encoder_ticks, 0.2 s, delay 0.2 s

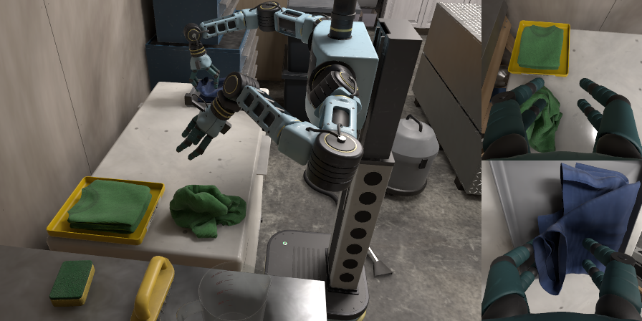R joints 93 47 -104 69 -79 91 20, 521 -337 66, -22 0 -98, -98 -1 22, 59, tips 19 -37 131, 19 38 131, -19 40 130, -19 -37 131. L joints 126 93 -118 144 -117 72 -31, 437 292 190, 63 1 -78, 5 -100 3, 50, tips 18 33 131, 19 -33 131, -19 -33 131, -19 33 131. Torso joints 695. Base. Camera 193 1132 764, 10 -80 -59, -99 -13 1
3101,2585,866,2832,1144,3082,2279,59,19,-37,131,19,38,131,-19,40,130,-19,-37,131,3482,3104,700,3689,719,2871,1696,50,18,33,131,19,-33,131,-19,-33,131,-19,33,131,695,0,0,2048

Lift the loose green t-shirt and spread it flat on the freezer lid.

3113,2561,878,2790,1134,3071,2263,29,19,-24,129,19,15,127,-19,17,128,-19,-16,127,3482,3104,700,3689,719,2872,1696,50,18,33,131,19,-34,131,-19,-33,131,-19,33,131,695,0,0,2048
